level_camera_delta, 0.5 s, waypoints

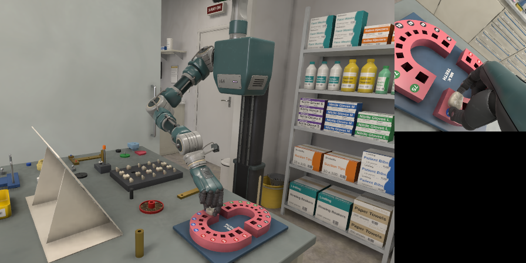R 59 405 724, 0 100 -1, 62 -1 -79, 14, tips 16 27 124, 15 67 125, 6 45 63, -10 43 56, -22 42 50. Base. Camera 459, 1 21 98, 100 -4 0

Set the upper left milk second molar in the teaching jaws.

R500497500500499500504t500497500i500503500m500500500r500499500l501500500 B500500500
